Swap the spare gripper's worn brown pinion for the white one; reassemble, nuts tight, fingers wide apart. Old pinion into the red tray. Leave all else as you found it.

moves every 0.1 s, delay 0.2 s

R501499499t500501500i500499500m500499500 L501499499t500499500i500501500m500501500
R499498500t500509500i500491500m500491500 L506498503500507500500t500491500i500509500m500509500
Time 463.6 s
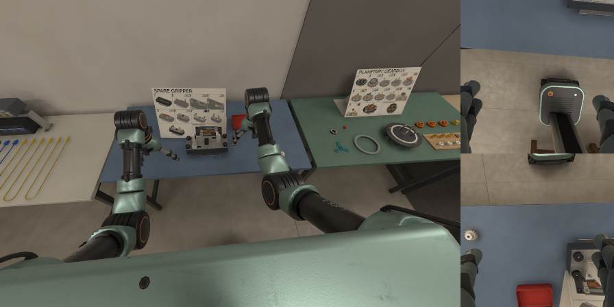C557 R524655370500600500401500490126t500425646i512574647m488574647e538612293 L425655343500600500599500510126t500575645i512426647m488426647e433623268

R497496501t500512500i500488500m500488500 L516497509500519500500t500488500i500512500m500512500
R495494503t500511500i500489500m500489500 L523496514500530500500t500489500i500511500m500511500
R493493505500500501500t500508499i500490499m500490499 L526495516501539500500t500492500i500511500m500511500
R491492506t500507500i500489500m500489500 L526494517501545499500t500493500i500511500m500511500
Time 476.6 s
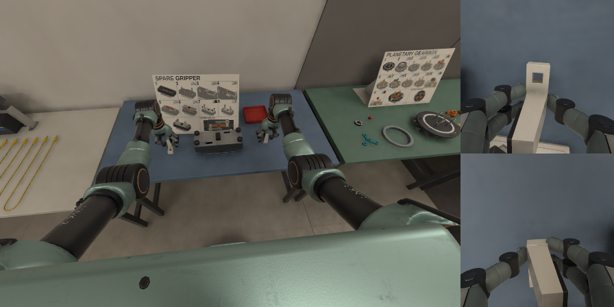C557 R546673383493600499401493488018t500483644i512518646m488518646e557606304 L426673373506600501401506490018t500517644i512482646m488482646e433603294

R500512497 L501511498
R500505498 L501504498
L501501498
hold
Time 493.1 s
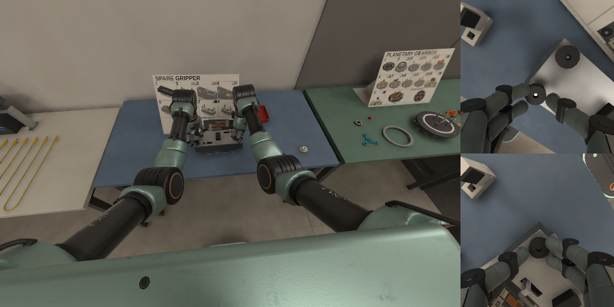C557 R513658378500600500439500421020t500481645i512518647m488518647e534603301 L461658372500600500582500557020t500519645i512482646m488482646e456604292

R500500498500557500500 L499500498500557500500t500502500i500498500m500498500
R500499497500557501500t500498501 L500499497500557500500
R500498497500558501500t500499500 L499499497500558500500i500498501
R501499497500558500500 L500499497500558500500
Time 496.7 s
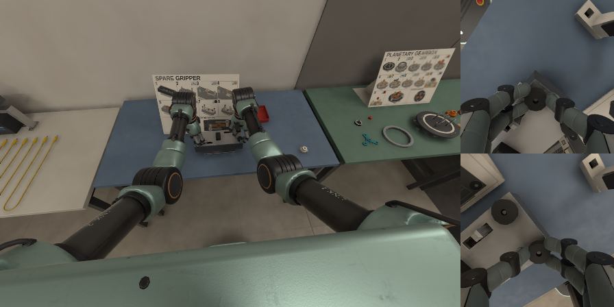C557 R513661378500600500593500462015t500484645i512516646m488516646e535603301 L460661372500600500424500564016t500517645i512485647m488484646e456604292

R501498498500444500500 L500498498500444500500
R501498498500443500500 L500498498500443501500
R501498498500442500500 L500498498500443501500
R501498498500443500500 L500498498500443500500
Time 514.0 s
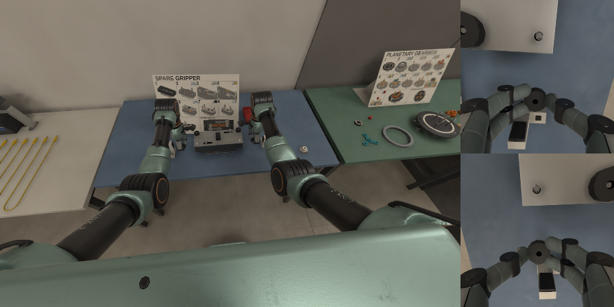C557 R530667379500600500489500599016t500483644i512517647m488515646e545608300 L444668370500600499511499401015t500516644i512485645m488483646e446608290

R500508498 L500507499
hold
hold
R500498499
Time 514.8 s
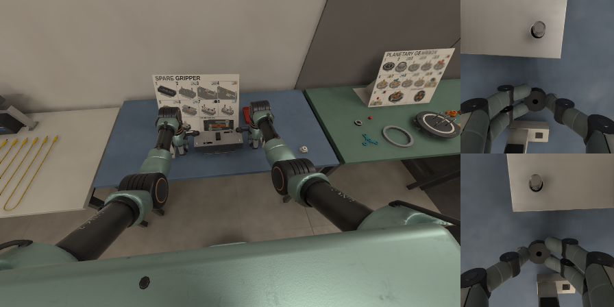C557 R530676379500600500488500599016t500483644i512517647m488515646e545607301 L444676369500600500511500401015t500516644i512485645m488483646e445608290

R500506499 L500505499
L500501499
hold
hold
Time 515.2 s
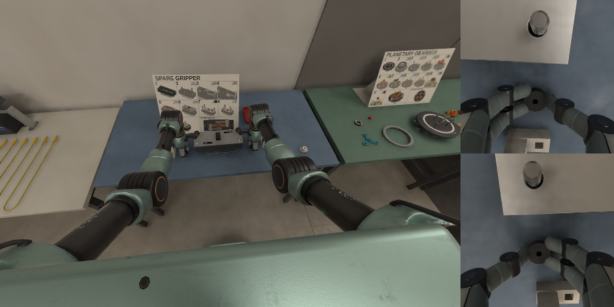C557 R530680379500600500488500599016t500483644i512517647m488515646e545606302 L444680369499600500511500401015t500516644i512485645m488483646e445607290

hold
L500499499
Rt500519492i500481492m500486495 Lt500482492i500513495m500518492
Rt500507497i500493497m500494498 L500498499t500493498i500505499m500507498
R500498498t500499500i500501500m500501500 Lt500501500i500499500m500499500
Rt500498500i500502500m500502500 Lt500502500i500498500m500498500
Rt500498500i500503500m500503500 L500498498t500502500i500497500m500497500
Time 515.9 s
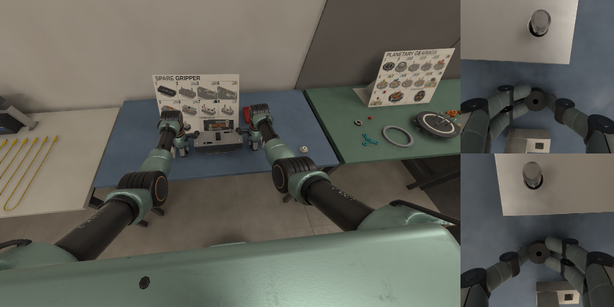C557 R530680379500600500488500599017t500482645i512517647m488516646e545606302 L444680370499600500511500401017t500517645i512484646m488483646e445607291

Rt500497500i500504500m500504500 Lt500503500i500496500m500496500
R501497499t500494500i500505500m500506500 L500497498t500505500i500494500m500495500
R501488499t500496500 L500487499
R501478498i500502500 L500476499m500498500
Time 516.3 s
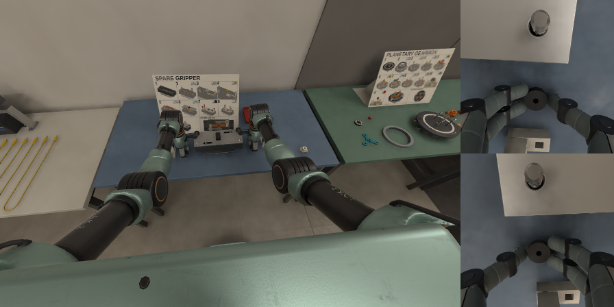C557 R530680379500600500488500599024t500479645i512521647m488520646e545606302 L444680370499600500511500401024t500521645i512481646m488479647e445607290

R500471498 L501468498
R500467498500501501500 L501466497500501500500i500499501
R500472498499505501500t500499501 L500473499500507500500
R500480499499511500500 L500481500499516500500
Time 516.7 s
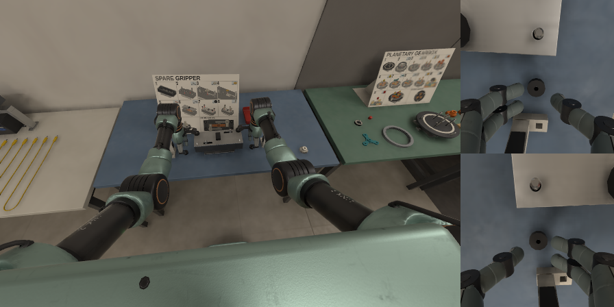C557 R530670379500600501489499599031t500476645i512524647m488524646e545608300 L444669369500600500511501401031t500524645i512477646m488476647e446608289

R499484500500519499500 L502484500499526500500
R498485500500527500500 L503485500500535500500
R497486499500536500500 L504487500500543500500
R496486499500545500500 L505487500500551500500
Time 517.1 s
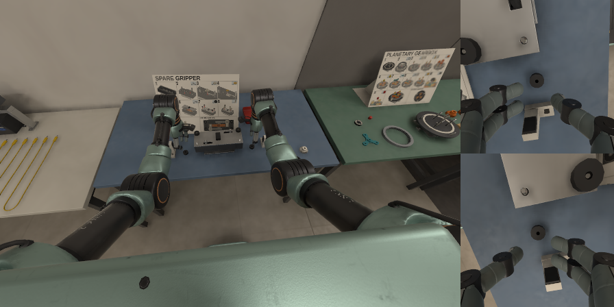C557 R530662379500600500510500599032t500475646i512524647m488524646e545608300 L444661370500600500481500402031t500524645i512476647m488476647e447608290

R493488500500549500500 L507488501500554500500
R491489501500550500500 L509490503500554500500
R490491501500550500500 L511492504500555500500
R489494501500548500500 L512495503500554500500
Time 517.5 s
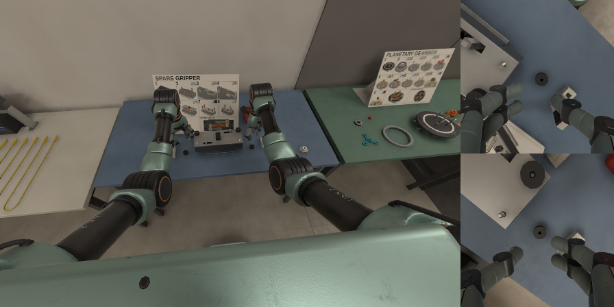C557 R527657380500600500570500571032t500475646i512524647m488524646e543606301 L447656371500600500419500441031t500524645i512476647m488476647e448607291

R488495501500549500500 L513497503500554501500
R488497501500549500500 L512498504500553501500
R487498502500550500500 L513498504500555500500
R486499502500549500500 L513499504500554500500
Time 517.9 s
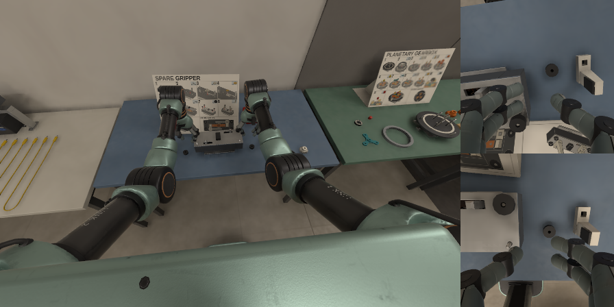C557 R523654380500600500600500507032t500475646i512524647m488524646e540604302 L452655373499600500402499518031t500524645i512476647m488476647e451604293

R487499501500547500500 L513499504500552500500
R488499501500543500500 L512499504500547500500
R488499501501537500500 L512500503500540500500
R489502500500529500500 L511502503500530500500
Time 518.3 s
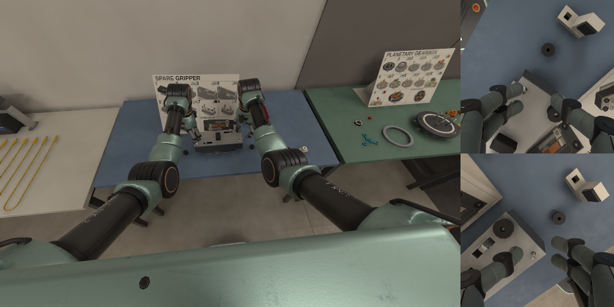C557 R517655382500600500580500440032t500475646i512524647m488524646e537601304 L458655375500600500443500582031t500524645i512476647m488476647e454601295

R493502500500517500500 L506502501500518500500
hold
hold
hold
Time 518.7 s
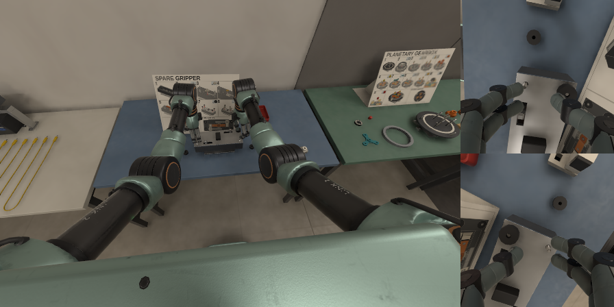C557 R513655382500600500554500416032t500475646i512524647m488524646e535598305 L461656377500600500478500598031t500524645i512476647m488476647e455598297

B501500500
B507501500
B518502500
L500500501 B527502500
B527502500
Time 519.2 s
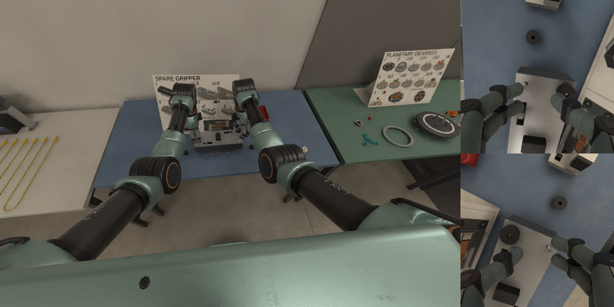C557 R513655383500600500554500416032t500475646i512524647m488524646e535598307 L461655377500600500478500597031t500524645i512476647m488476647e455598298

B516501500
hold
R501493490
hold
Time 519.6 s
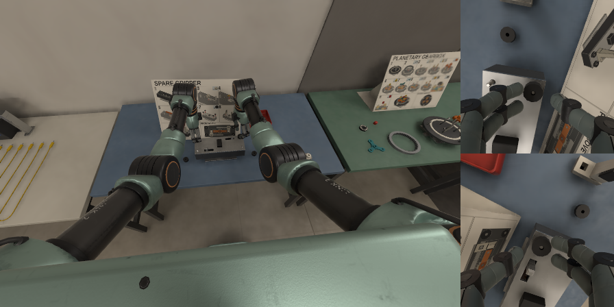C557 R513657382500600499554499416032t500475646i512524647m488524646e536597303 L461657376500600499478501597031t500524645i512476647m488476647e456597294

hold
hold
hold
hold
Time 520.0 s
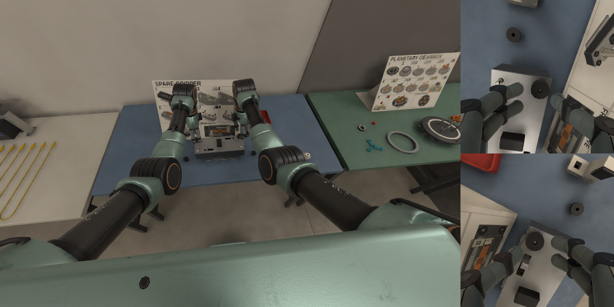C556 R513655383500600500554500416032t500475646i512524647m488524646e535598307 L461655377500600501478499597031t500524645i512476647m488476647e455598298

hold
hold
R500504496500505500500 L500504496500505500500
R500512497500510500500 L500511498500509500500
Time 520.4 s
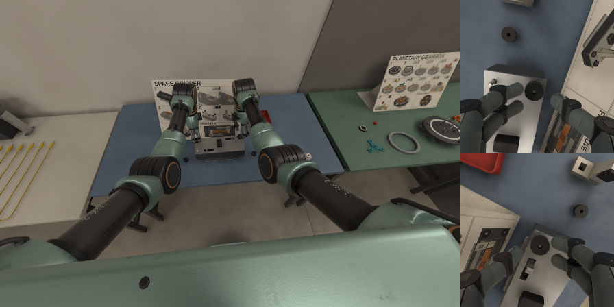C557 R513656382500600500554500416032t500475646i512524647m488524646e535598305 L461656376500600500478500597031t500524645i512476647m488476647e455598296

R501513498 L499513499500507500500
R501510498 L500510499
R500504499501501500500 L500504498
hold
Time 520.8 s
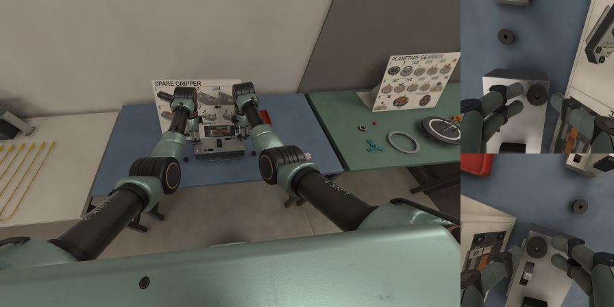C557 R513660382500600500546500411032t500475646i512524647m488524646e535598305 L461660376500600500486500599031t500524645i512476647m488476647e455598297

hold
hold
hold
hold
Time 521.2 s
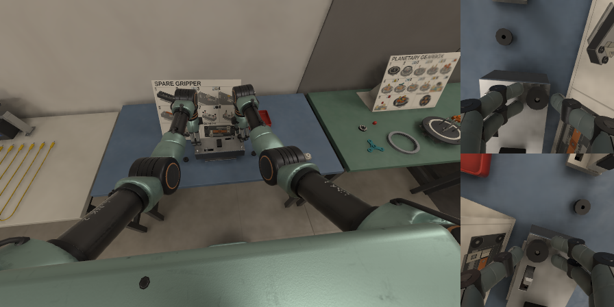C557 R513661382500600500545500411032t500475646i512524647m488524646e535599305 L461661376500600500486500599031t500524645i512476647m488476647e455598297

R501499499
L501499499
hold
hold
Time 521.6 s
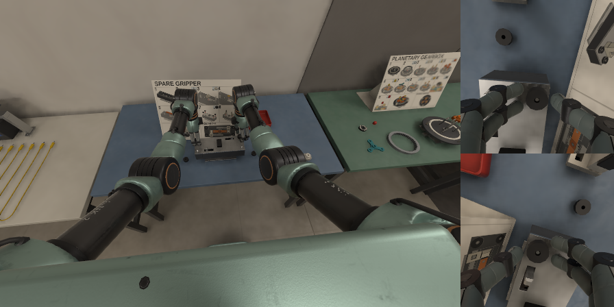C557 R513661382500600500545500411032t500475646i512524647m488524646e536599305 L461661376500600500486500599031t500524645i512476647m488476647e455598297

hold
R500499499500499500500t500509500i500491500m500492500 L499499499t500493501i500509500m500508500
R500499499500498500500t500505499i500496499m500497500 L499499499501499499500t500497499i500504499m500503499
R500499499500498500500t500518493i500486495m500487496 Lt500484495i500514496m500513496
R500499499500498500500t500506500i500494500m500495500 L500499498500498500500t500495500i500506500m500505500
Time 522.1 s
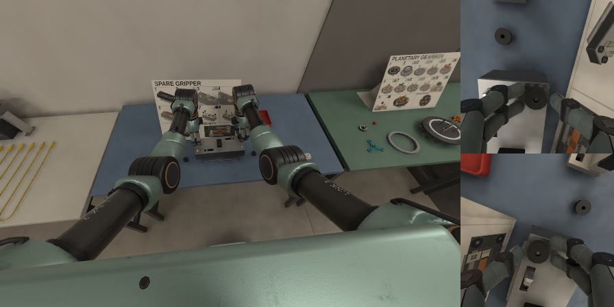C557 R513661382500600500546500411025t500478646i512521647m488521647e536598305 L461661377500600500486500599025t500522646i512479647m488479647e455598297

R500499499500496500500t500498501i500502501m500500501 L500498498500496500500t500501501i500500501m500499501
R501498498500493500500t500513495i500491497m500490497 L500498498500493500500t500486495i500511496m500510497
R501499498500487500500t500528485i500478490m500478490 L500499498500487500500t500471484i500523489m500523490
R500499498500479500500t500533480i500474487m500475487 L499499499500480500500t500466479i500526486m500526487
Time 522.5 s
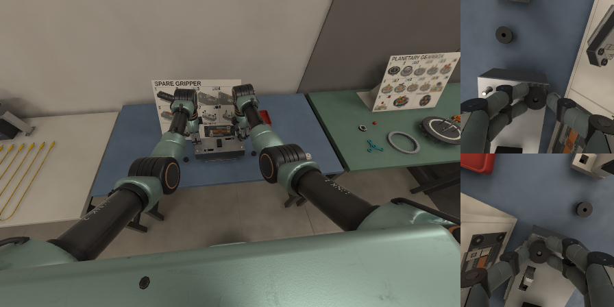C557 R513661383500600500551500414019t500482646i512518647m488518647e536598306 L461661377500600500481500598020t500520646i512483647m488482647e455598297

R500498498500464500500t500532480m500475488 L499498498500464500500t500473485i500520490m500521490
R500498497500450500500t500533479i500474487m500474487 L499498497500450500500t500474487i500521492m500522491
R501498497500443500500t500533479m500473487 L500498497500443500500i500521491
R501498497500442501500t500534478i500473486m500473486 L500498497500441500500t500471484i500524489m500525489
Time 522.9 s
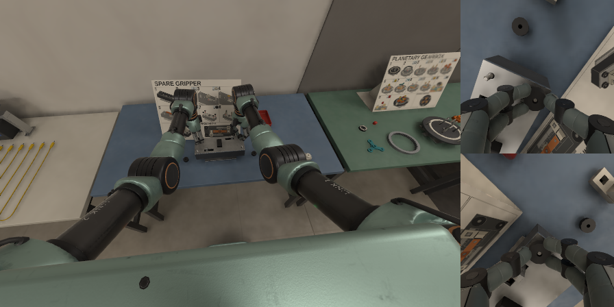C557 R513661382500600500582500442014t500485644i512515645m488516645e536598305 L461661376500600500443500582015t500516644i512485645m488483646e455598296

R501498497500442501500 L500498497500442500500t500468481i500527487m500528487
R502498497501442500500 L500498497500442500500t500465478i500529485m500530485
R502498497501441500500 L500498497500441500500
R502498498500441500500 L500498497500441500500
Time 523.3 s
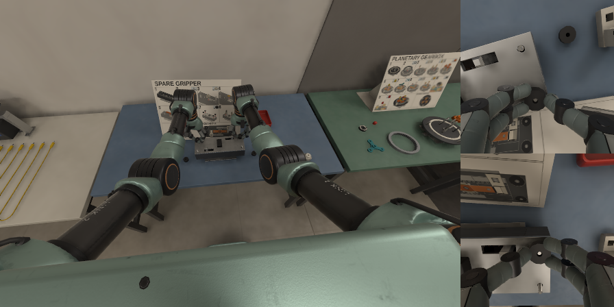C557 R513661382500600500597500524014t500485644i512515645m488516645e536598305 L461661376501600500401501510014t500516644i512485646m488484646e455599296

R502498498500442500500 L501498498500442500500
R502498498500443500500 L501498498500443500500
R502498499500442500500 L501498498500442500500
R502498499500441500500 L501498498500441500500
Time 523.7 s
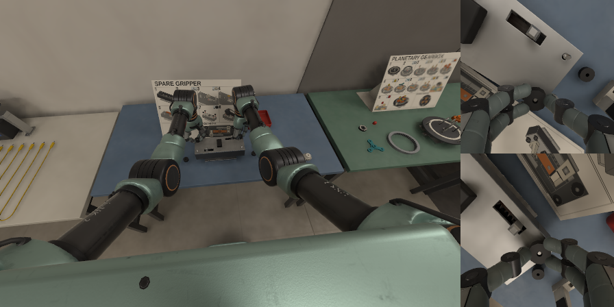C557 R513661381500600500544500590014t500485644i512515645m488516645e535599304 L461661376501600500428501430014t500516644i512485646m488484645e455600296

R502498499500441500500 L501498498500441500500
R502498499500443500500 L501498498499443500500
R502498500500441500500 L501498499499441500500
R502498500500441500500 L501498499500441500500
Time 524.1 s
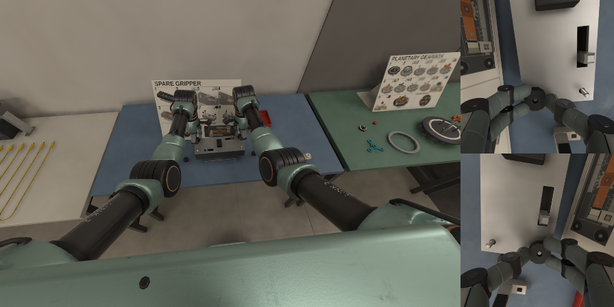C557 R513661381500600500460500591014t500485644i512515645m488516645e536600304 L461661376500600501507501400014t500516644i512485646m488484646e455600295

R501498500500442500500 L501498499500442500500
R501498500500441500500 L500498499500441499500
R500498500500442500500 L500498499500442499500
R500498500500441500500 L500498499500441500500
